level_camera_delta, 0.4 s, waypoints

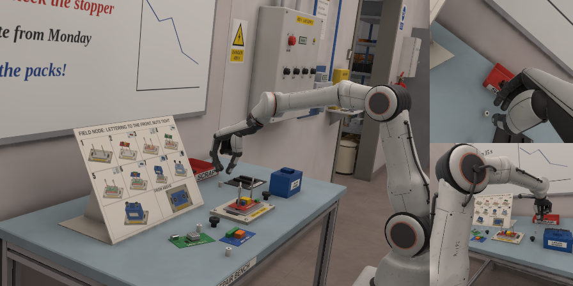R 78 442 1682, -4 100 3, -86 -5 51, 17, tips 21 48 177, 34 85 178, 9 86 178, -14 57 94, -31 56 84. Base. Camera 513, 2 21 98, 99 -10 0

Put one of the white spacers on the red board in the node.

R494528489500500500501t500499500i500500500m500500500r500500500l500500500
